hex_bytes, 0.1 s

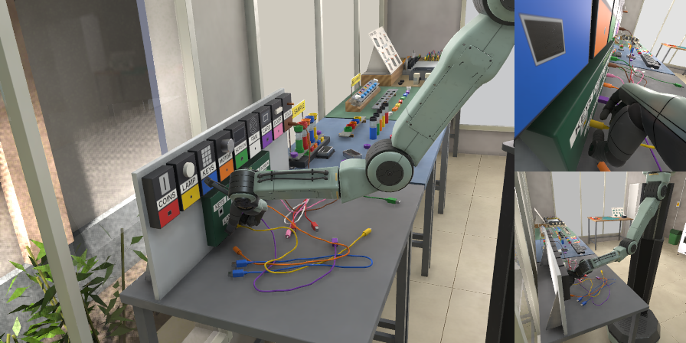R -112 654 1237, -39 90 22, 50 0 87, 12, tips 22 33 128, 24 77 130, 8 52 83, -13 49 74. Base. Camera 1550, -3 36 93, 100 8 0

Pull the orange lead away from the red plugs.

800800800800800800E8F8008008008008008007F3806814800800800800800800
